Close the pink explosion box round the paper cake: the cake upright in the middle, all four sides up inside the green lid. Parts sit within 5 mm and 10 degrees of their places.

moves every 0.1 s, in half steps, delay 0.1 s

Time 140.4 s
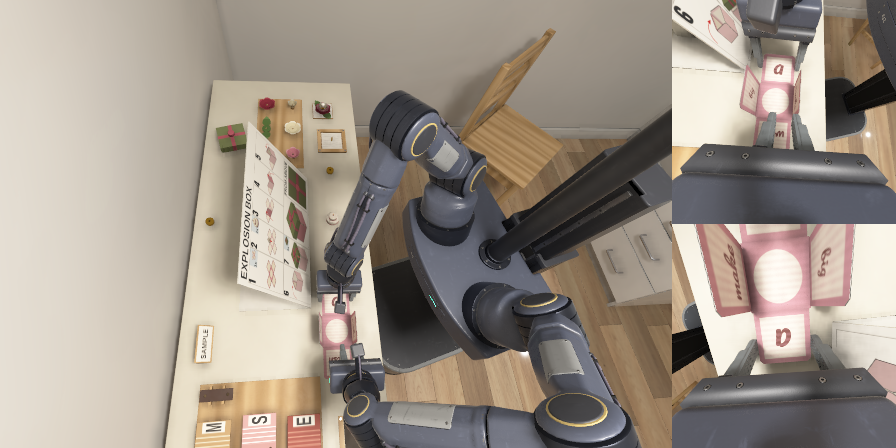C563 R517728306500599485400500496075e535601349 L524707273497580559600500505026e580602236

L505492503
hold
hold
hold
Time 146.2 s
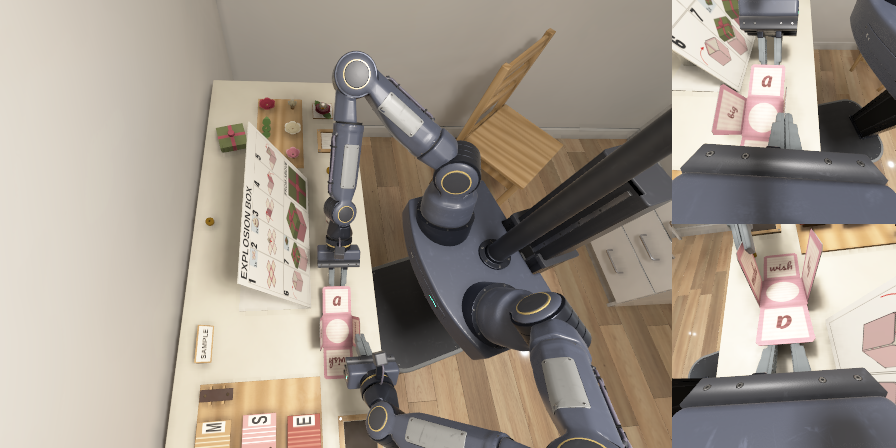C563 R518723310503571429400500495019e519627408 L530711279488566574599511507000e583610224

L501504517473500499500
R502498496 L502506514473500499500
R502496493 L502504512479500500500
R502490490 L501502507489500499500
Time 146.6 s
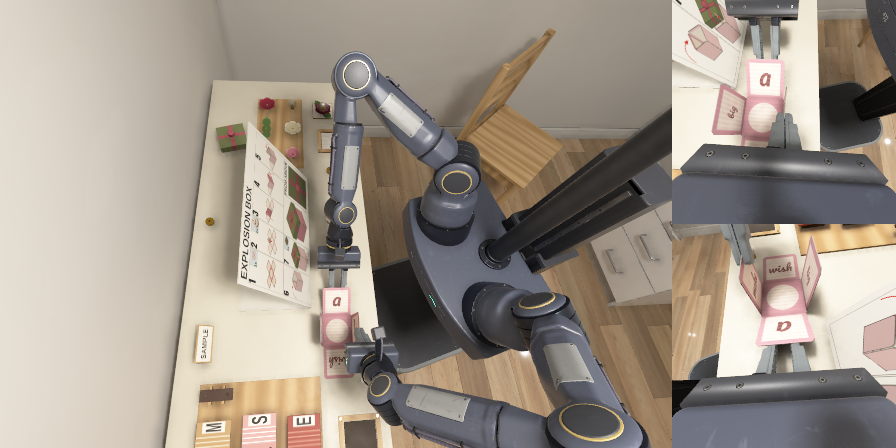C563 R518723309503571429400500496019e519627407 L530712283488579560599511505000e581603233

R502482487 L501500504494500500500
R503474485
R504472473 L503498500
R505474462
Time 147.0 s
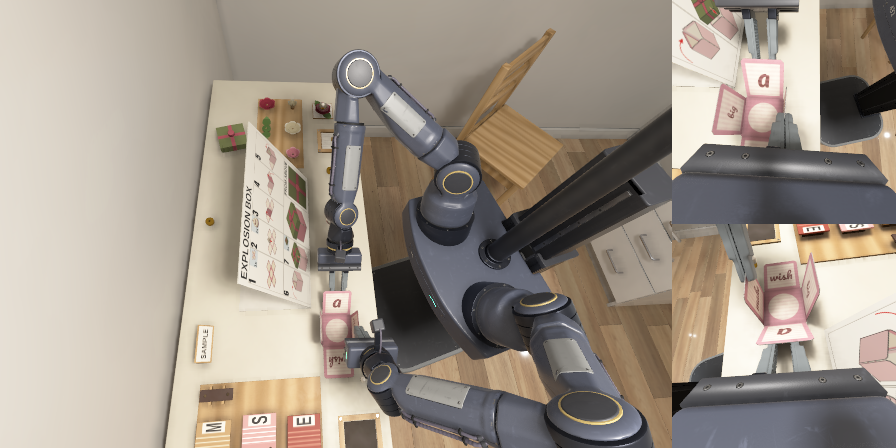C563 R518719306503571429400500496019e520624404 L530712283488581557599511504000e581601236

R504482452
R504492446
R505504444
R504514446
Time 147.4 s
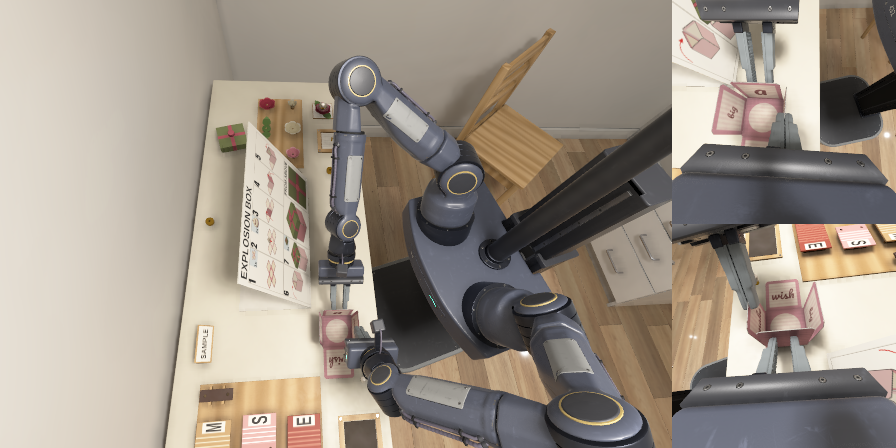C563 R518716295503571429400500496019e518620394 L530712283488581557599511504000e581601236

R504522449
R504526455
R504528465
R500526479
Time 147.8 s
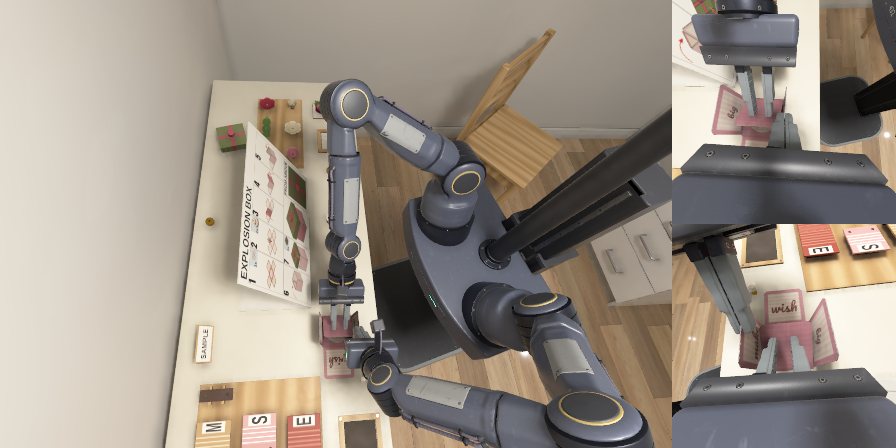C563 R519721285503571430400500496019e514623382 L530712283488581557599511504000e581601236

R501518492
R502510499
R503504500
hold
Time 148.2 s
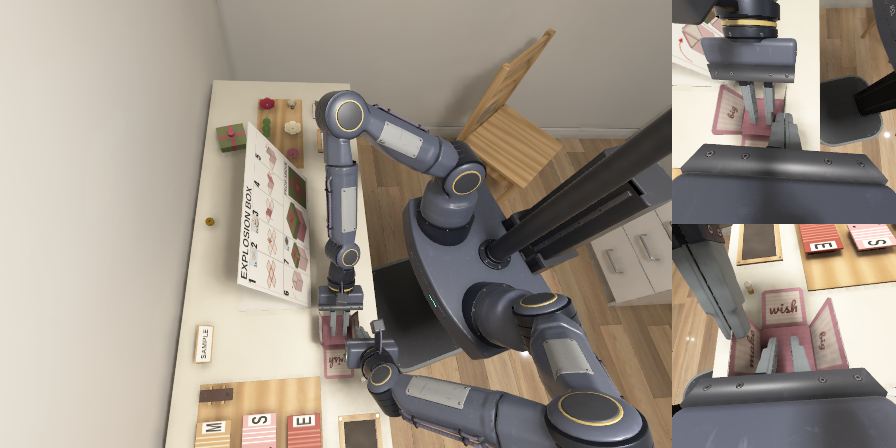C563 R519725282503571429400500496019e512626378 L530712283488581557599511504000e581601236

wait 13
R499486511
R495468525
R495454541
R500448552500500500508
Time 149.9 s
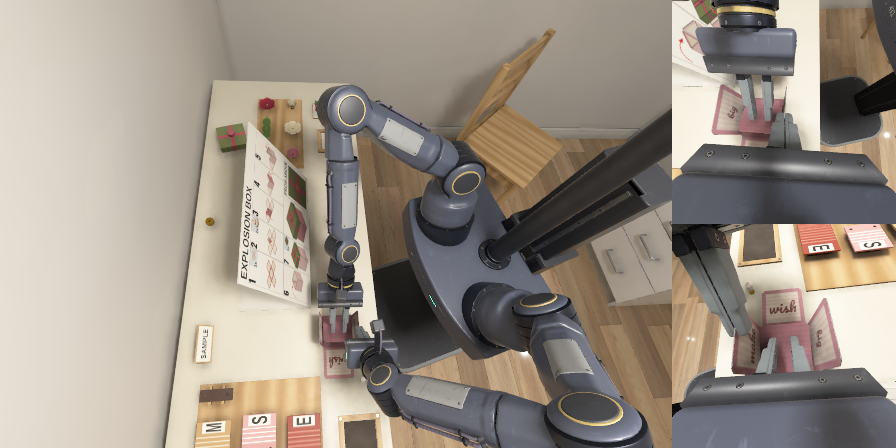C563 R518721285503571429400500496019e513624381 L530712283488581557599511504000e581601236

R499444564
R499448564503498500500e544462570
R501454544506498500500e542460540
R501462520508500501500e535460510
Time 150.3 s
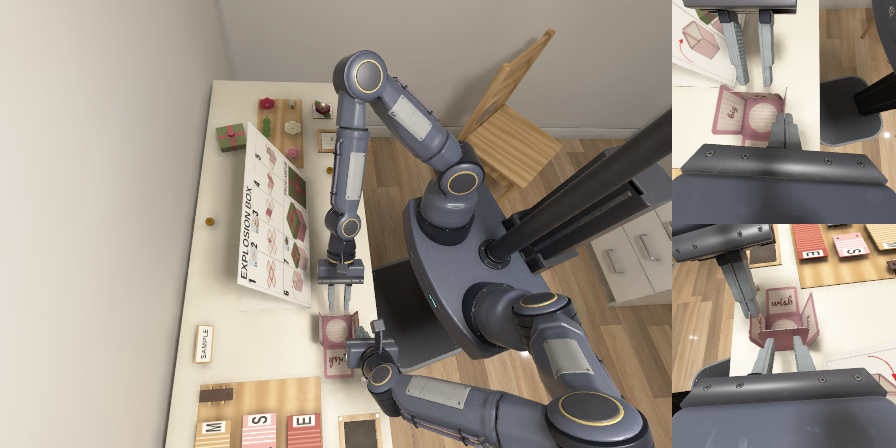C563 R518710297503571430400500496027e522615395 L530712283488581557599511504000e581601236

R501478504e519476497
R501492502503500500500e506492498
Re499500498
hold
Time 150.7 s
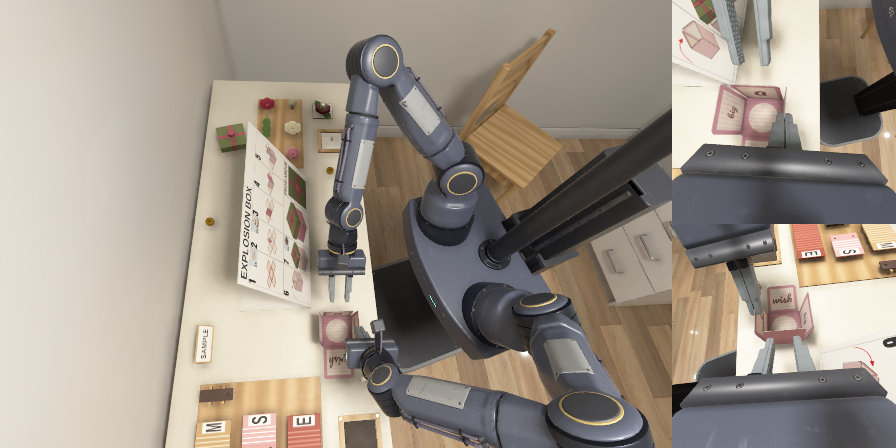C563 R517705300502574433400500496027e527609397 L530712283488581557599511504000e581601236

hold
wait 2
L503498500500500500524
hold
hold
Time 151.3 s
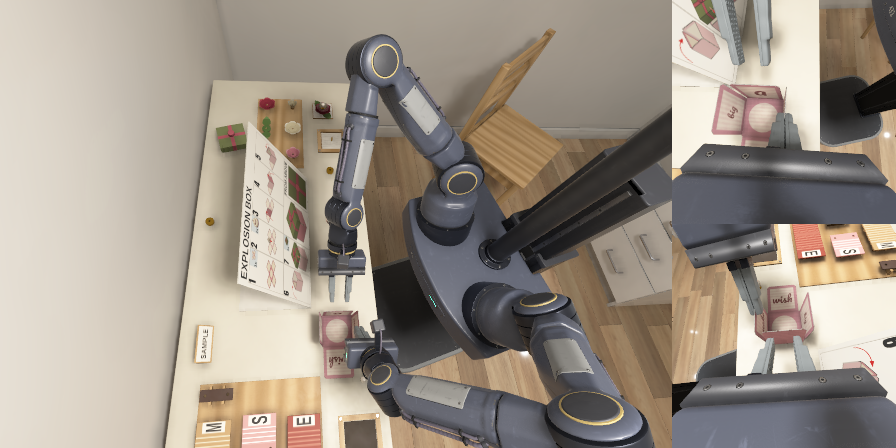C563 R517705300502574433400500496027e527609397 L530712283488581557599511504000e581601236

hold
hold
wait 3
L502496499
L504484489
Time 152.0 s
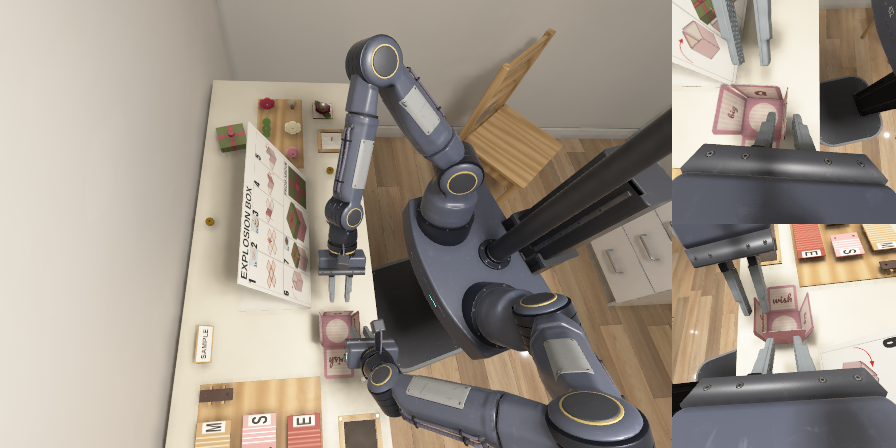C563 R518705300503574433400500496027e527609397 L530712283488581557599511504024e581601236

R504500499 L503470476500500500494
R518500490504500505500 L493472458505500496500
R532502478509500508500 L479482444512500492500
R544504468512500511500 L466498435518500490500
